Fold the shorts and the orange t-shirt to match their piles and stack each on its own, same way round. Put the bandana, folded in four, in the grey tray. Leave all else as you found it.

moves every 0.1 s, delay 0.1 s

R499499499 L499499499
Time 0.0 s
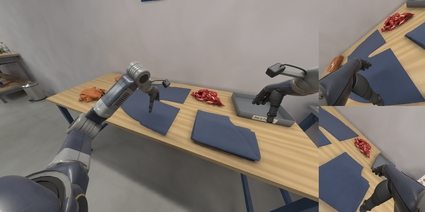C535 R604562334500600500530500595096t515488623i521606624m504606625r487607622l472604602e627556253 L496584375500600500470500405096t515512623i521394624m504394625r487393622l472396602e430578326 E517535

R500498499 L499498499
R500495499e500496501 L500495499e501496500
R499491499e500492501 L500491499e500492500
R499488499e500488501 L500487499e500488500
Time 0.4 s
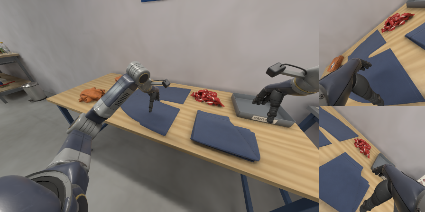C535 R604562334500600500530500595096t515488623i521606624m504606625r487607622l472604602e627557253 L496584375500600500470500405096t515512623i521394624m504394625r487393622l472396602e430579325 E517535

R500484499e500485501 L499484499e500485500
R500479499e500480501 L499479499e501480500
R499476499e499478501 L499477499e501478500
R499473499e499476502 L500473499e502475501
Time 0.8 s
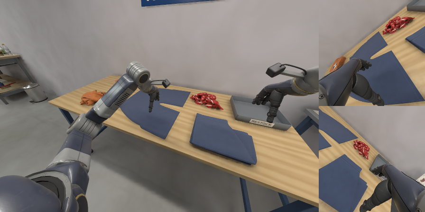C535 R604562334500600500530500595096t515488623i521606624m504606625r487607622l472604602e627557253 L496583375500600500470500405096t515512623i521394624m504394625r487393622l472396602e430579325 E517535

R499472499e499475502 L500472499e502474502
R500475499e499477501 L500475499e501477501
R500480499e500481501 L499480499e501481500
R499479499e500480501 L499479499e501480500
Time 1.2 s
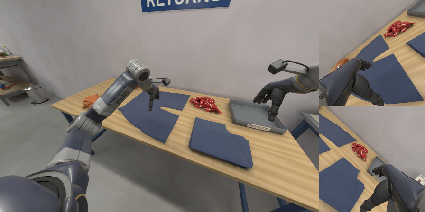C535 R604560334500600500530500595096t515488623i521606624m504606625r487607622l472604602e626556253 L496581375500600500470500405096t515512623i521394624m504394625r487393622l472396602e430578326 E517535

R499477499e500478501 L500478499e501478500
R499477498e500478501 L500477499e500478500
R499478498e500479501 L499477499e500478500
R500477499e500478501 L499477499e500478500
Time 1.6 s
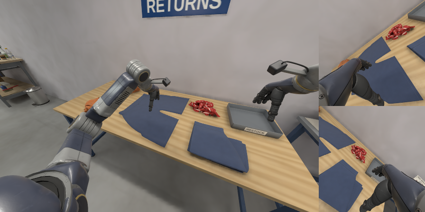C535 R603561334500600500530500595096t515488623i521606624m504606625r487607622l472604602e626556253 L496582375500600500470500405096t515512623i521394624m504394625r487393622l472396602e430578326 E517535

R500477499e499478501 L500477499e501478500
R499477499e499478501 L500477499e501478501
R499482499e500482501 L499482499e500482500
R499481499e500482501 L499482499e500482500
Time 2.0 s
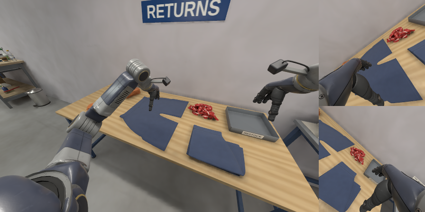C535 R604560334500600500530500595096t515488623i521606624m504606625r487607622l472604602e626555253 L496581375500600500470500405096t515512623i521394624m504394625r487393622l472396602e430577326 E517535

R500480499e500481501 L499480499e501481500
R500478498e500480501 L500478498e501480500
R499478498e500479501 L500478498e501479500
R499476499e499477501 L499477499e501477500
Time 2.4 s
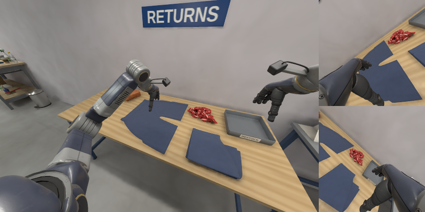C535 R604561334500600500530500595096t515488623i521606624m504606625r487607622l472604602e626556253 L496582375500600500470500405096t515512623i521394624m504394625r487393622l472396602e430578326 E517535

R499477499e499478501 L499477499e501477500
R499477499e499478501 L499477499e501477501
R500481499e500482501 L500481499e501482500
R500480499e500481501 L499480499e501481500
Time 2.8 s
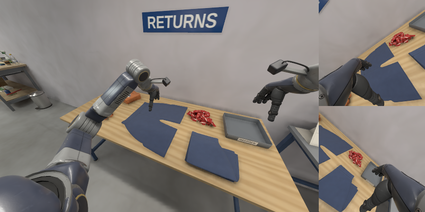C535 R604560334500600500530500595096t515488623i521606624m504606625r487607622l472604602e626555253 L496581375500600500470500405096t515512623i521394624m504394625r487393622l472396602e430577326 E517535

R499478499e500479501 L500477499e501478500
R499477498e500478501 L499477499e501478500
R499478498e500478501 L499478498e501478500
R499479499e500479501 L499479498e500479500
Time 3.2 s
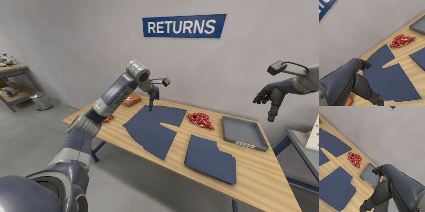C535 R604561334500600500530500595096t515488623i521606624m504606625r487607622l472604602e626556253 L496582375500600500470500405096t515512623i521394624m504394625r487393622l472396602e430578326 E517535

R499481499e500481501 L500482499e500480500
R500485499e500485500 L500486499e500484499
R500490499e500490500 L499489499e499489499
R500494499 L499493499
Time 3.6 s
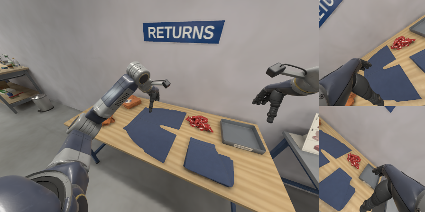C535 R604563334500600500530500595096t515488623i521606624m504606625r487607622l472604602e627557253 L496584375500600500470500405096t515512623i521394624m504394625r487393622l472396602e430579325 E517535

hold
R499498499
hold
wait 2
E497511
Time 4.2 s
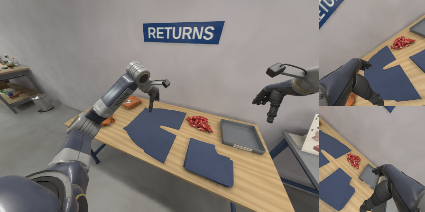C535 R604562334500600500530500595096t515488623i521606624m504606625r487607622l472604602e627556252 L496583375500600500470500405096t515512623i521394624m504394625r487393622l472396602e429578325 E517535

E491530
E487544
E488542
hold
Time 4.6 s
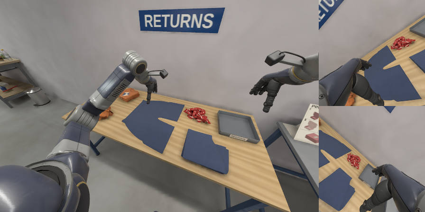C541 R600560338500600500527500596096t515488623i521606624m504606625r487607622l472604602e626554257 L492581376500600500473500404096t515512623i521394624m504394625r487393622l472396602e427576324 E516541

hold
hold
hold
hold
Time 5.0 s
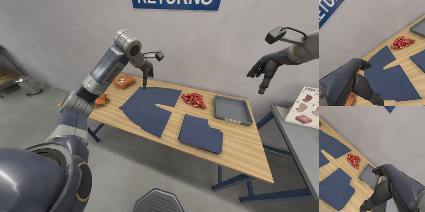C546 R598559342500600500524500597096t515488623i521606624m504606625r487607622l472604602e625552261 L488580377500600500476500403096t515512623i521394624m504394625r487393622l472396602e424574323 E514546

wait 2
E495508
E481531
E463560
E450580
E450579
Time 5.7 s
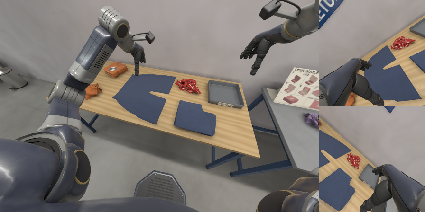C555 R587556352500600500515500599096t515488623i521606624m504606625r487607622l472604602e622550275 L474577376500600500485500401096t515512623i521394624m504394625r487393622l472396602e416572317 E509555

E464557
hold
hold
hold
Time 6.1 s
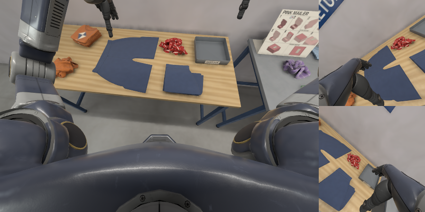C569 R568553367500600500500500600096t515488623i521606624m504606625r487607622l472604602e614546296 L453574374500600500500500400096t515512623i521394624m504394625r487393622l472396602e404568306 E500568

hold
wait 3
Re497507505
Re493512510
Re491514512
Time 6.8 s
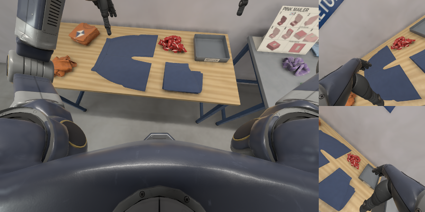C569 R567553368500600500499500600096t515488623i521606624m504606625r487607622l472604602e614547298 L452574374500600500501500400096t515512623i521394624m504394625r487393622l472396602e404568306 E500569

hold
hold
hold
hold
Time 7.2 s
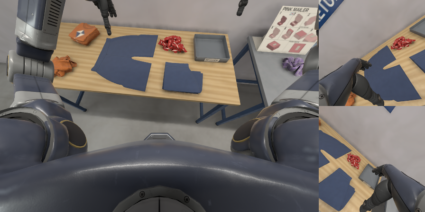C569 R567553368500600500499500600096t515488623i521606624m504606625r487607622l472604602e612551300 L452574374500600500501500400096t515512623i521394624m504394625r487393622l472396602e404568306 E500569

B501501500
B505504501
B511510502
B517517504
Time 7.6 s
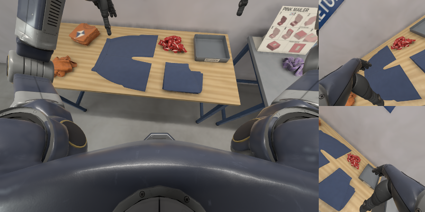C569 R567553368500600500499500600096t515488623i521606624m504606625r487607622l472604602e611551301 L452573374500600500501500400096t515512623i521394624m504394625r487393622l472396602e403568307 E500569

B523523505
B529529506
B534534507
B539538508
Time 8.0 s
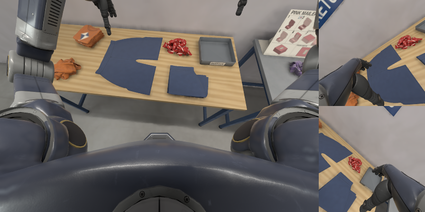C569 R566553368500600500499500600096t515488623i521606624m504606625r487607622l472604602e610551301 L452574375500600500501500400096t515512623i521394624m504394625r487393622l472396602e403568307 E500569

B542541509
B545544509
B547546510
B549548510
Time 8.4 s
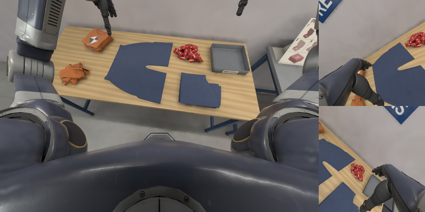C569 R567553368500600500499500600096t515488623i521606624m504606625r487607622l472604602e611551301 L452574374500600500501500400096t515512623i521394624m504394625r487393622l472396602e404568306 E500569

B550548510
B550548510
B548547510
B546546510
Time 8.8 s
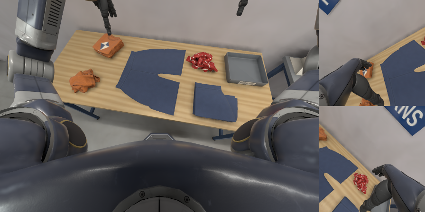C569 R567553368500600500499500600096t515488623i521606624m504606625r487607622l472604602e612551300 L452574374500600500501500400096t515512623i521394624m504394625r487393622l472396602e404568306 E500569

B544543509
B540539508
B536535508
B531531507
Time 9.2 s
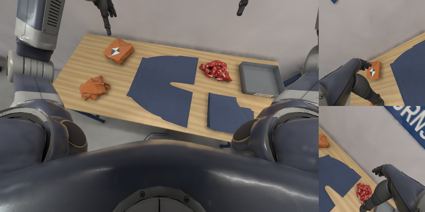C569 R567553367500600500499500600096t515488623i521606624m504606625r487607622l472604602e612551300 L452574374500600500501500400096t515512623i521394624m504394625r487393622l472396602e405568305 E500569

B526525505
B520519504
B514514503
B508508502
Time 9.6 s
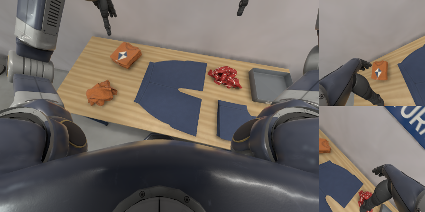C569 R567553367500600500499500600096t515488623i521606624m504606625r487607622l472604602e613551299 L452574373500600500501500400096t515512623i521394624m504394625r487393622l472396602e405568305 E500569

hold
hold
hold
hold
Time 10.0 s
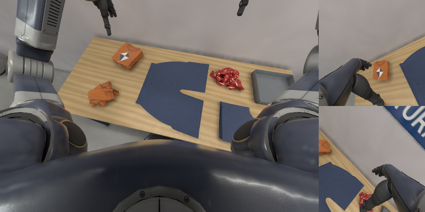C569 R567552367500600500499500600096t515488623i521606624m504606625r487607622l472604602e612551300 L452574373500600500501500400096t515512623i521394624m504394625r487393622l472396602e404568306 E500569

hold
hold
hold
hold
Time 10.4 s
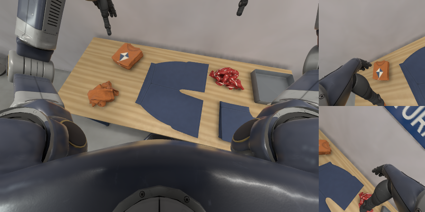C569 R567553368500600500499500600096t515488623i521606624m504606625r487607622l472604602e612551300 L452574374500600500501500400096t515512623i521394624m504394625r487393622l472396602e404568306 E500569

hold
hold
E498493
E490474
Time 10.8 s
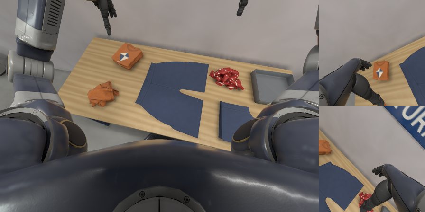C569 R567553368500600500499500600096t515488623i521606624m504606625r487607622l472604602e612551300 L452574374500600500501500400096t515512623i521394624m504394625r487393622l472396602e404568306 E500569

E481453
E477442
E481453
hold
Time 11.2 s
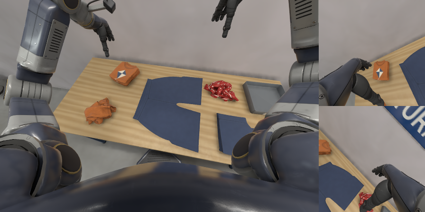C560 R559555369500600500493500600096t515488623i521606624m504606625r487607622l472604602e608553304 L444576368500600500507500400096t515512623i521394624m504394625r487393622l472396602e400570297 E496560

hold
hold
hold
hold
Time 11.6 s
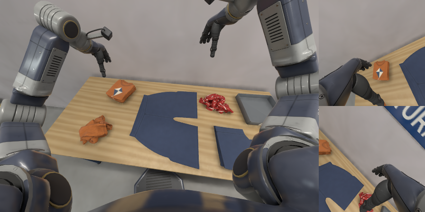C555 R554556369500600500489500599096t515488623i521606624m504606625r487607622l472604602e605554306 L439577364500600500511500401096t515512623i521394624m504394625r487393622l472396602e398572292 E494554

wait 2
R500501499 L500501499
R500504499e499505501 L500504499e501505501
R500509498e499510501 L500509498e501509501
R500513498e499514501 L500513498e501514501
R500516499e499517501 L500517499e501517501
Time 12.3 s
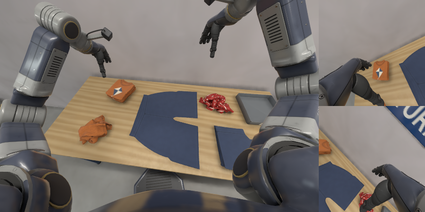C555 R554557369500600500489500599096t515488623i521606624m504606625r487607622l472604602e605555306 L439578364500600500511500401096t515512623i521394624m504394625r487393622l472396602e398572292 E494554

R500520499e499520501 L500520499e501520501
R500524499e499523501 L500524499e500523500
R500526498e500525500 L500526499e500525499
R500523498e499523501 L500523498e501523500
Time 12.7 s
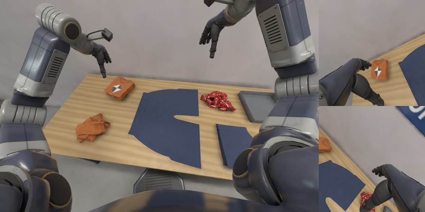C555 R554557369500600500489500599096t515488623i521606624m504606625r487607622l472604602e605555306 L439578364500600500511500401096t515512623i521394624m504394625r487393622l472396602e398572292 E494554

R500518499e499519501 L500518498e501519501
R499517499e498518501 L500517498e501519501
R499517498e498518501 L500517499e501519501
R500519498e499519501 L500519499e501519501
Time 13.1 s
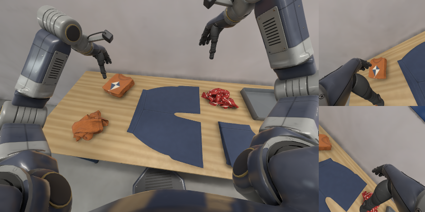C555 R554558369500600500489500599096t515488623i521606624m504606625r487607622l472604602e605556306 L439579364500600500511500401096t515512623i521394624m504394625r487393622l472396602e398573291 E494554

R500519499e499519501 L500519499e500519501
R500520499e499521501 L500520499e500521501
R500521499e499522501 L500521499e501522501
R500520498e499521501 L500520498e501521501
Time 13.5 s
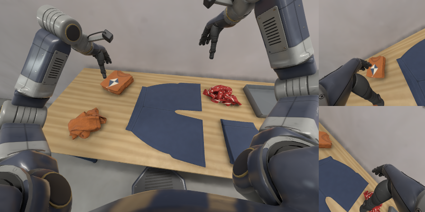C555 R554558369500600500489500599096t515488623i521606624m504606625r487607622l472604602e605556306 L439579364500600500511500401096t515512623i521394624m504394625r487393622l472396602e398573292 E494554

R500520498e499521501 L500521498e501521500
R500517499e499518501 L500518499e501519500
R500515499e499516501 L500515499e500516501
R500518499e499519501 L500517499e500518501
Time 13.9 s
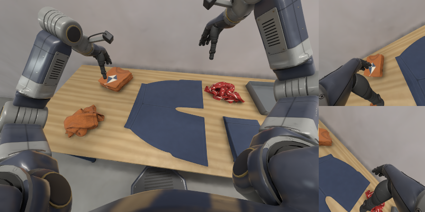C555 R554559369500600500489500599096t515488623i521606624m504606625r487607622l472604602e605556306 L439580364500600500511500401096t515512623i521394624m504394625r487393622l472396602e398574291 E494554

R500521498e499521501 L499521499e500521501
R499521499e499522501 L500522499e501522501
R500520499e499521501 L500521499e501522501
R500520499e499521501 L500519498e501521501
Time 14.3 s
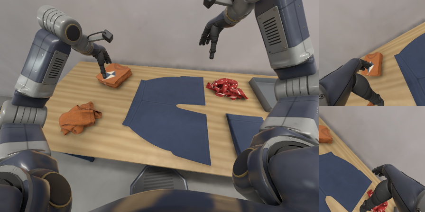C555 R554558369500600500489500599096t515488623i521606624m504606625r487607622l472604602e605556306 L439579364500600500511500401096t515512623i521394624m504394625r487393622l472396602e398573292 E494554

R500520498e499521501 L500520498e501521500
R500517498e499518501 L500517499e501517501
R500517499e499517501 L500517499e500517501
R500519499e499520501 L500519499e500520501
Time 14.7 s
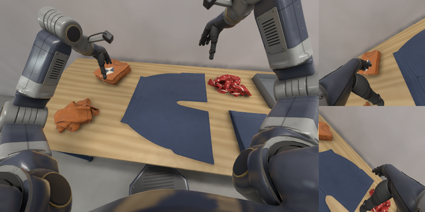C555 R554558369500600500489500599096t515488623i521606624m504606625r487607622l472604602e605556306 L439579364500600500511500401096t515512623i521394624m504394625r487393622l472396602e398573292 E494554

R500522499e499522501 L500522499e501523501
R500521499e499522501 L500521499e501522501
R500518499e498520501 L500518499e501520501
R500514499e498516502 L500514499e501516502
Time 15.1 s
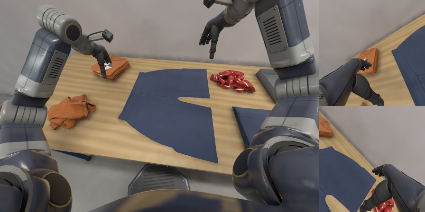C555 R554558369500600500489500599096t515488623i521606624m504606625r487607622l472604602e605556306 L439579364500600500511500401096t515512623i521394624m504394625r487393622l472396602e398573292 E494554

R500510498e498511501 L500510499e501512502
R499505498e499506501 L499505499
hold
L500500498
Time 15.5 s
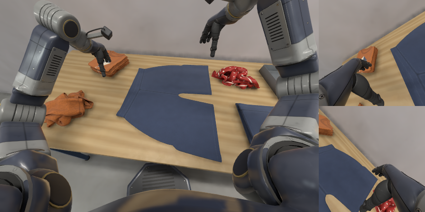C555 R554556369500600500489500599096t515488623i521606624m504606625r487607622l472604602e605554307 L439577364500600500511500401096t515512623i521394624m504394625r487393622l472396602e398571292 E494554

hold
hold
R504503505500501500500t500502501i500498501m500498500r500498500l500498501 L505500505500501500500t500498501i500502501m500502500r500503500l500502501
R508506511500502500500t500510501i500490501m500489500r500489500l500492504 L511501510500502500500t500490501i500510501m500511500r500511500l500508504
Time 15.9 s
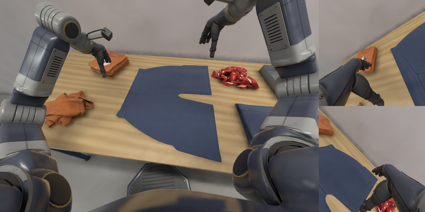C555 R554556369500600500489500599096t515488623i521606624m504606625r487607622l472604602e605555307 L439578364500600500511500401096t515512623i521394624m504394625r487393622l472396602e398572292 E494554

R513510517500503500500t500511501i500489501m500488500r500488500l500492504 L517502516500503500500t500489501i500511501m500512500r500512500l500508504
R516513521500503500500t500513500i500488500m500488500r500489500 L521503521500504500500t500487500i500512500m500512500r500512500
R516514523500504500500t500512500i500489500m500488500r500488500l501494503 L522504522501504500500t500488500i500511500m500512500r500512500l501506503
R516515523500504500500t500513500i500489500m500488500r500488500l501487503 L521505521501504500500t500488500i500511500m500512500r500512500l501513503
